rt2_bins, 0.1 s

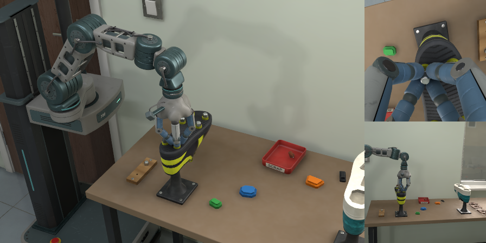R 571 -206 230, 0 0 -100, -45 89 0, 11, tips 0 -16 157, 15 0 158, 0 15 158, -14 0 159. Base. Camera 1162 -1353 1157, -37 74 -56, 91 41 -5

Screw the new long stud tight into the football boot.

0 128 128 128 128 128 83 255 128 135 122 118 128 118 128 118 119 138 128 118 128 128 128
